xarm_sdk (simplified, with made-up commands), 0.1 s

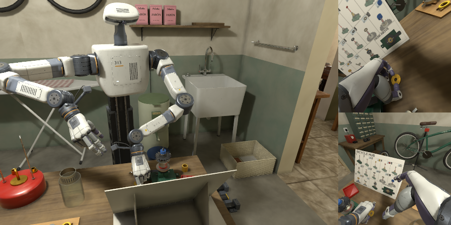R 524 -236 1048, 9 56 -82, 99 -17 0, 96, tips 15 -11 124, 24 102 126, 6 105 125, -10 40 66, -21 39 59. L 501 -95 770, 0 0 -100, -99 17 0, 15, tips 18 -25 107, 17 -66 109, 6 -45 63, -10 -42 56, -22 -42 51. Base. Camera 1230 -329 1470, -81 44 -40, 47 88 1
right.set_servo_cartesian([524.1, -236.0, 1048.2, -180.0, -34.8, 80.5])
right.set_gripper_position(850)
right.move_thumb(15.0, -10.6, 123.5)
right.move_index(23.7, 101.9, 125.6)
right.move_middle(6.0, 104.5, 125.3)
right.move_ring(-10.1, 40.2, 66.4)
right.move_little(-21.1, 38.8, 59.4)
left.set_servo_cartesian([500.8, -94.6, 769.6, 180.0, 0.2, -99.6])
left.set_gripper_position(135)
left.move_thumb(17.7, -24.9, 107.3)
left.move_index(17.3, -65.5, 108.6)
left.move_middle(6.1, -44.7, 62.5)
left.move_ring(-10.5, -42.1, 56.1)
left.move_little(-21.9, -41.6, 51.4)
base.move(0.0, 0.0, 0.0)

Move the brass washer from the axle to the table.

right.set_servo_cartesian([523.9, -236.0, 1048.3, -180.0, -34.8, 80.5])
right.move_thumb(15.1, -10.7, 123.7)
right.move_index(23.9, 103.3, 124.9)
right.move_middle(6.1, 104.8, 125.3)
right.move_ring(-10.2, 40.6, 66.0)
right.move_little(-20.7, 38.8, 59.5)
left.set_servo_cartesian([500.8, -94.7, 755.6, 180.0, -0.2, -99.7])
left.set_gripper_position(0)
left.move_thumb(17.2, -34.2, 102.4)
left.move_index(19.7, -52.5, 102.5)
left.move_middle(6.1, -44.7, 62.4)
left.move_ring(-10.7, -42.4, 55.8)
left.move_little(-21.2, -40.7, 52.2)
base.move(0.0, 0.1, 0.0)
